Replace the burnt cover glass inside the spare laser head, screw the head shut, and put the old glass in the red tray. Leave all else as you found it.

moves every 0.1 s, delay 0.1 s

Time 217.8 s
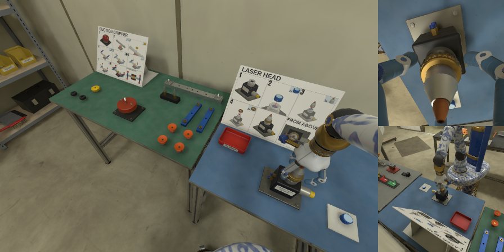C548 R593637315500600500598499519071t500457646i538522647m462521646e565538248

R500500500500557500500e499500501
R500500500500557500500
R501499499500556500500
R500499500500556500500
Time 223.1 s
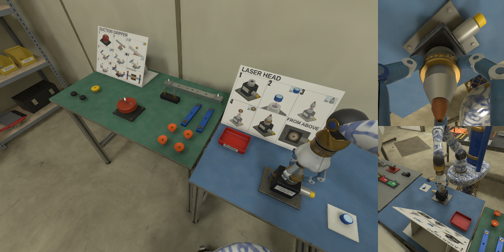C548 R593637315501600500487500401052t500465646i529516646m470516646e593547239

hold
Rt500520493i476484488m525486489
Rt500507498i491494497m509495497e504503498
Rt500499500i500500501m499500500
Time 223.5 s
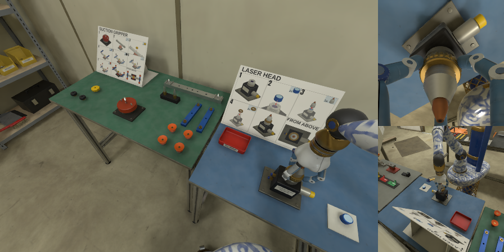C548 R593637315501600500488500401052t500465646i529516646m471517646e593547239

Rt500499500i501501500
Rt500499500i501501500m499501500
R500499500500499501500t500498500i502501500m499501500
R500499500500502501500t500495500i506503500m495503500
R500500501500514500500t500493500i507504500m494504500
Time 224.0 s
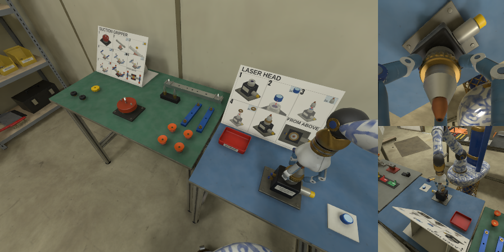C548 R593636315500600500488500401058t500462646i531518646m468518646e594548238

R500500501500528500500t500496500i505503500
R500500500500542500500
R500499500500552500500
R500499500499556500500
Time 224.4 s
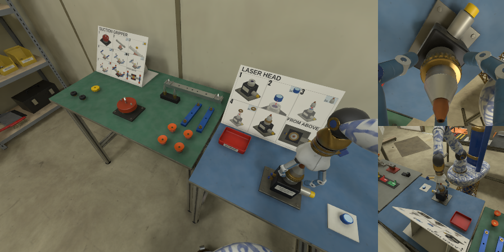C548 R593636315500600500451500413070t500457646i537521646m463521646e590545239

R500500500499556500500
R500500500500556499500
R500499500500556499500
R500499500500557500500
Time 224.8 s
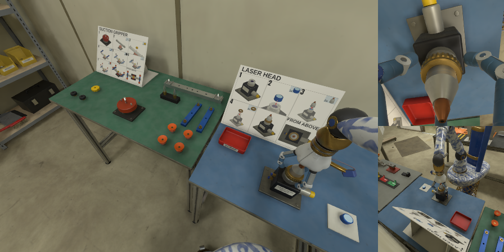C548 R593636315500600500403500478070t500457646i537521646m462522646e581542242

R500500500500557500500
R500500500499556500500
R500500499499556500500
R500500500500556500500
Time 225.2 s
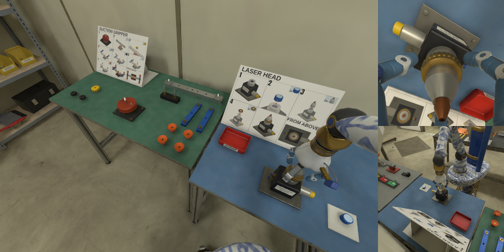C548 R593636315500600500419500558070t500457646i537521646m462522646e576540244

R500499500500557500500e494498502
R500500500500557500500
R501500499500556500500
R500500500500556500500
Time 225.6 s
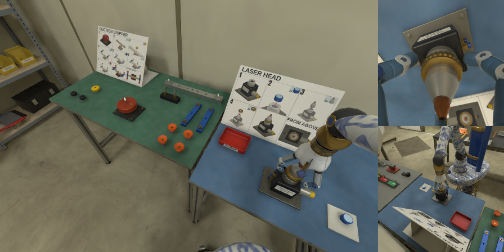C548 R593636315500600500490500599070t500457646i537521646m462522646e572539245

R500499500500557500500
R500500500500557500500
R500500499500556500500
R500500500500556500500
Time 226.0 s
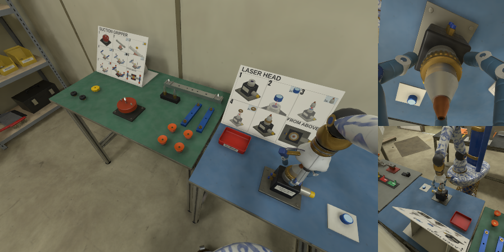C548 R593636315500600500568500574070t500457646i537521646m462522646e569538246

R500500500499557500500
R500499500500557500500
R500499500500557500500
R500500499500556500500
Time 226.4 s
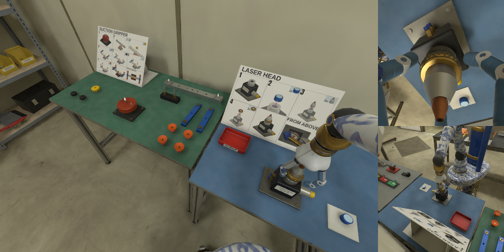C548 R593636315500600500600500498070t500457646i537521646m462522646e566538247

R500500499500556500500
R500500500500557499500
R500500500499557500500
R500500500499556500500
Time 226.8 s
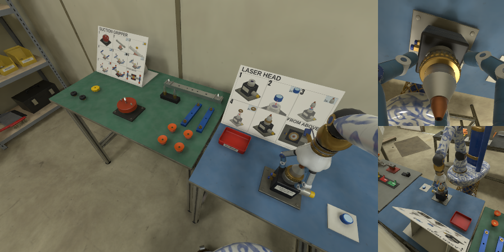C548 R593636315500600500565500424070t500457646i537521646m462522646e564538248

R500500499500555500500
R500499500500547499500e499499499
R500499500500536499500
R500500500500521500500
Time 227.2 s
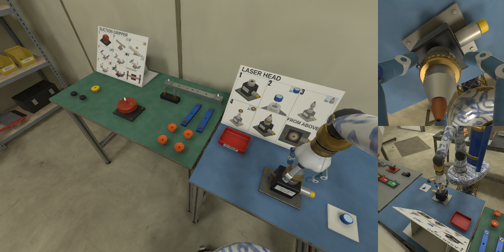C548 R593636315500600500492500400070t500457646i537521646m462522646e563538249

hold
hold
hold
Rt500505500i495497500m504497500
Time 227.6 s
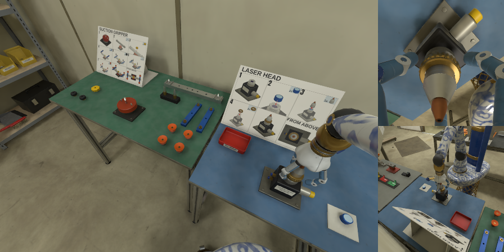C548 R593636315500600500474500404070t500457646i537521646m462522646e562538249

Rt500510500i490495500m509495500
R500500500500499500500t500511500i490495500m510494500
Rt500503500i496498499m504498500
R500500500500499500500t500511497i487492495m514492496
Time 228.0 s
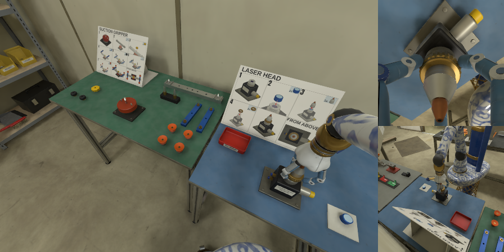C548 R593636315500600500474500403055t500464647i530518647m469518646e562538249

R500500500500497500500t500521492i475485488m526485488
R500500500500485500500t500527489i469481483m533481483
R500500500500471500500m532481483
R500499500500458500500
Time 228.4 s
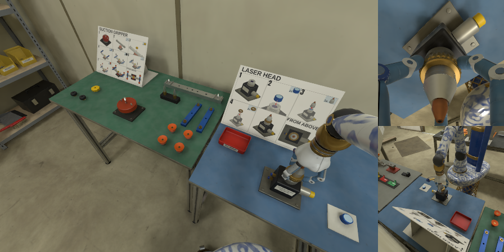C548 R593636315500600500490500401052t500466646i528516645m470518646e563538249

R500499500500449500500
R500499500500445500500
R500499499500443500500i470483484
R500499499500443500500
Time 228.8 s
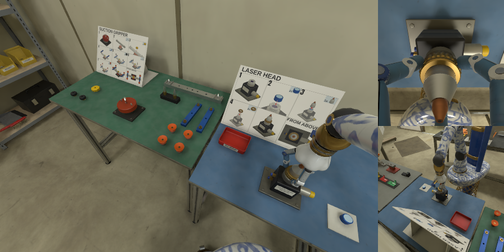C548 R593636315500600500561500421051t500466646i528516645m471518646e564538248

R500499499500443500500
R500499499500444501500
R500499499500444501500
R500499499500443500500m530480484
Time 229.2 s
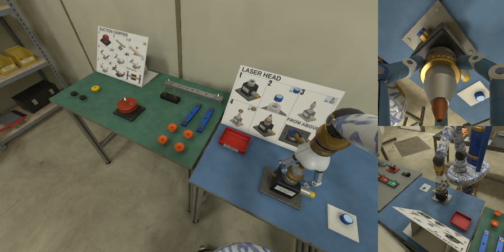C548 R593636315500600500600500492051t500466646i528516645m471518646e566538248

R500499499500443500500
R500499499500444500500
R501499498500444500500
R501499498500443501500
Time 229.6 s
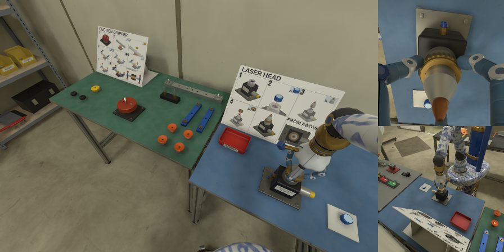C548 R593636315501600500572500570051t500466646i528516646m471518646e568538247

R501499499500443501500e510502496
R501499499500444500500
R501499499500444500500
R501499499500443500500m530479483
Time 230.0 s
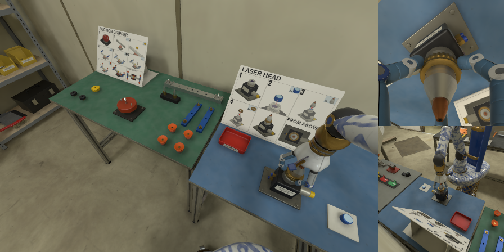C548 R593636315500600500496500600051t500466646i528516645m470518646e572539245

R501499499501443501500
R502499500500444500500
R502499500500444500500
R501499500500443500500
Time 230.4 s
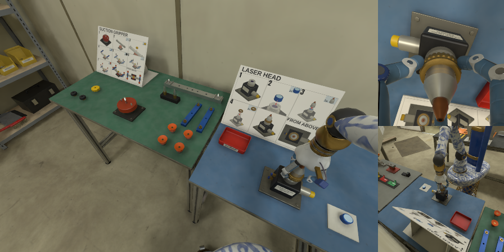C548 R593636315500600500422501563051t500466646i528517646m470517646e575539244

R501499500501443500500e515504495
R501499500501444500500
R501499501500444500500
R501499501500444500500
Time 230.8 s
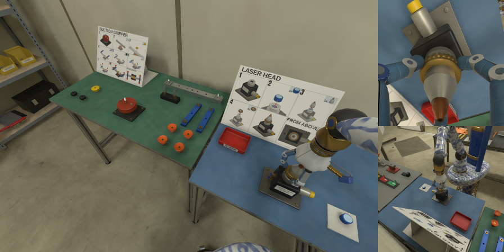C548 R593636315500600500401500484051t500466646i528517645m470517646e580541242

R501499501500444500500
R500499501501443500500
R500499501501445501500
R500499501500453501500e522513495
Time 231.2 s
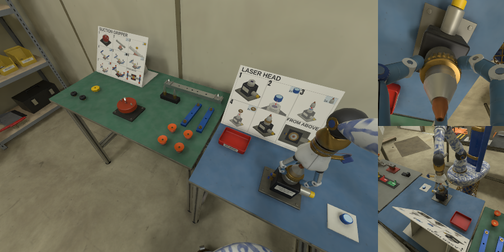C548 R593636315500600500446500416051t500466646i528517645m470517646e588544240

R500499500500464500500e526516495
R499499500500479500500
hold
hold
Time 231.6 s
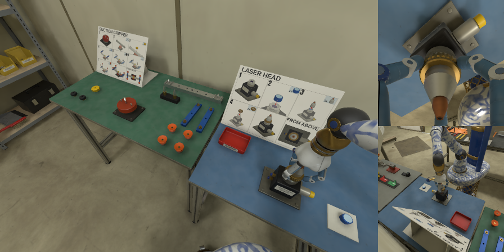C548 R593636315500600500488500401051t500466646i528516645m470517646e597550238

hold
R500500500t500513496i484490494m516488494e504503499
Rt500501500i499500500m501500500e507506498
Rt500499500i501500500m499500500e508506498
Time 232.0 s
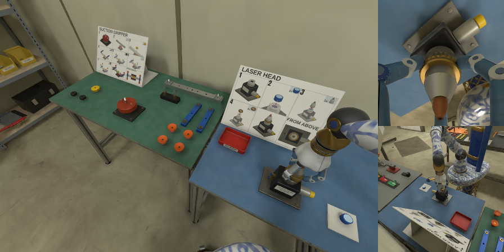C548 R593636315500600499488500401052t500465646i528516646m470517646e598550238

R499500500t500499500i501501500m499501500
R499500500500499500500t500498500i501501500m499500500
R500499500i501501500m499500500
R500494500500502500500
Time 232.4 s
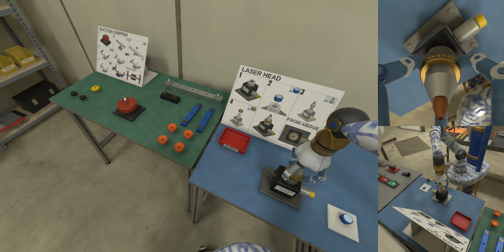C548 R593636315500600500489500401057t500463646i531518646m468519646e600552238

R500489500500505500500e498498497
R500486500500508500500
R500486500500511500500i502501500m499501500
R500491500500508500500t500499500i503501500
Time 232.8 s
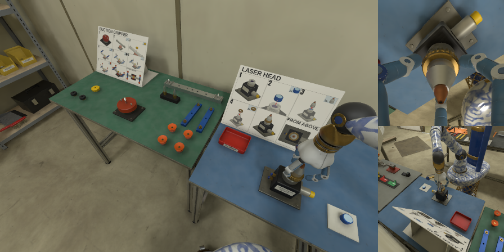C548 R593631315500600500480500402058t500462646i531518646m467519646e598551237

hold
Rm499501500
hold
Rt500502500i498499500m502499500
R500499500t500507500i493496500m507496500
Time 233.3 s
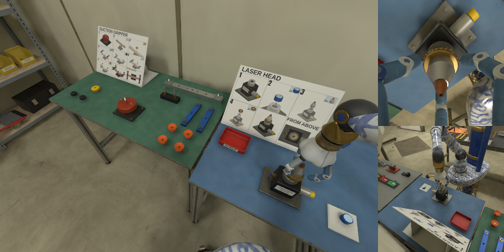C548 R593630315500600500475500403062t500461646i534519646m466520646e597549237

Rt500511500i490495500m510494500
Rt500511500i490495500m510494500
hold
Rt500505499i493496498m507496498
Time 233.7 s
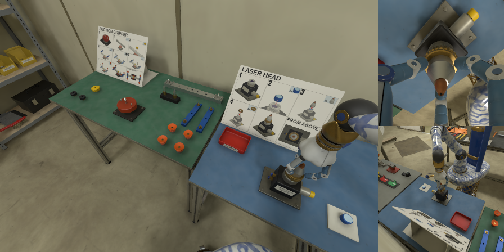C548 R593630315500600500475500403040t500473646i524514646m476514646e597549237

R500500499500499500500t500513495i483490492m517490492
Rt500519491i476486487m524486486
Rm523487487
Ri478488488
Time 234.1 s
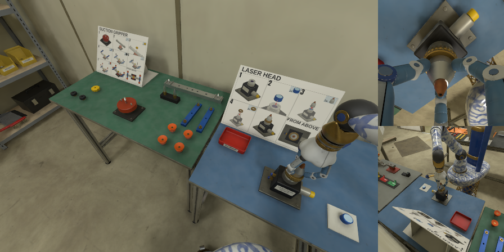C548 R593630315500600500476500403033t500475645i521512645m478512645e597549236

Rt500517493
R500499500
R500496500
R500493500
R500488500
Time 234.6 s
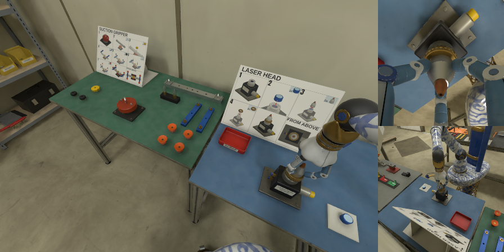C548 R593629315500600500476500403033t500476645i521512645m478512645e597549236

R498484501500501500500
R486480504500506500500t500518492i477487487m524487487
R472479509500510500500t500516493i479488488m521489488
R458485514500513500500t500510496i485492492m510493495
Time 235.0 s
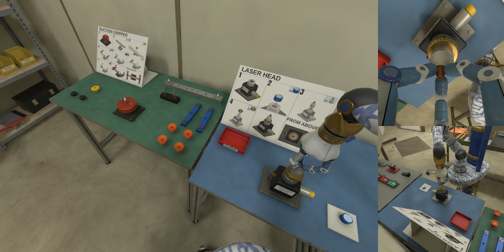C548 R589622316500600500470500405005t500488641i512507641m496503637e594547236

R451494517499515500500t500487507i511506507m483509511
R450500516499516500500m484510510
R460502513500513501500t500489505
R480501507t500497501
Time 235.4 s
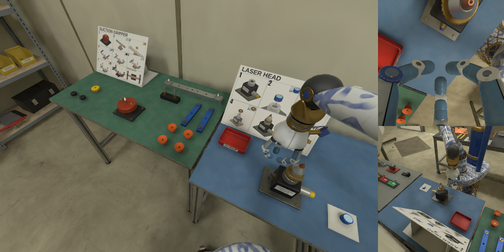C548 R569619323501600499450500413022t500479646i516509645m484509645e585544244

R496500501
hold
R501498500500500500500t500497500i502501500m498501500
R503491499t500492500i506504500m494504500
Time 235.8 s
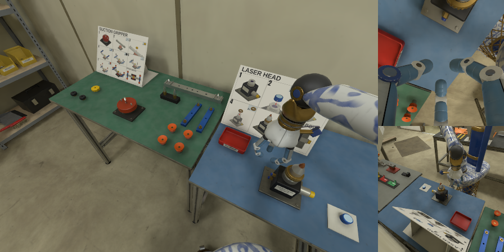C548 R567620324500600500448500415028t500479646i519511646m481511646e583544246

R509486497t500487500i511506500m489506500
R521485493501500500500
R533489489
R541495486
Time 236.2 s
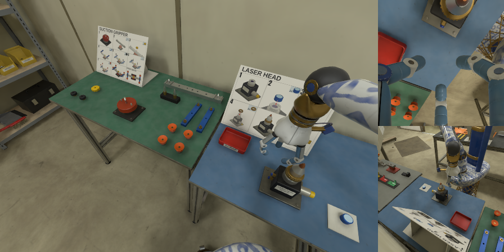C548 R573614322500600501447501415051t500466646i529516647m471516647e583543243

R542503486
R538516488
R530526490
R518530494
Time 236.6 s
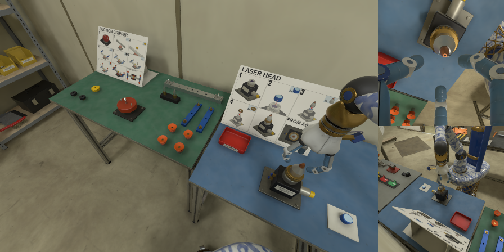C548 R590618316500600500448500415054t500465646i530517647m470517647e588543236

R507527497
R502520499
R500512499
R500506500
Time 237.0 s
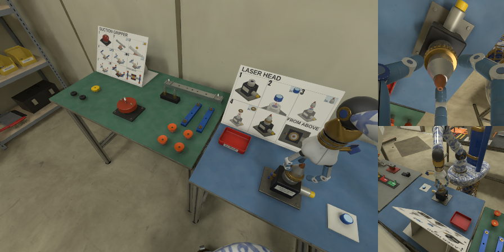C548 R593628315500600500448500415054t500465646i530517647m470517647e592546236

R499503500
hold
R500500500
hold
R500500500
R500500500t500503500i497498500m503498500
Rt500509500i492496500m508496500
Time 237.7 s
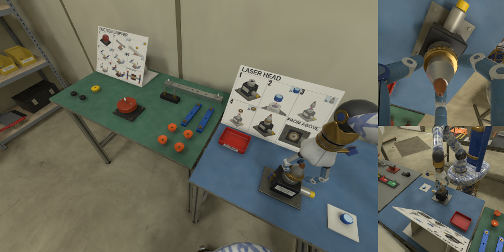C548 R593630315500600500448500415054t500465646i530517647m470517647e592546237

R501501500t500511500i490494500m510494500
Rt500503500i495497499m505497499
R500500500500499500500t500511496i485492494m515492494
Rt500518492i477487488m524486487
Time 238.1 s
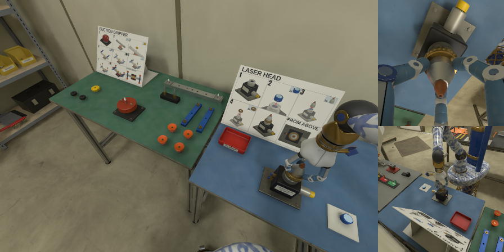C548 R593630315500600500448500415037t500473647i523513646m477513647e593546237

Rt500519491i478488488
Rt500515493i483490491m518489490
Rt500515494
hold
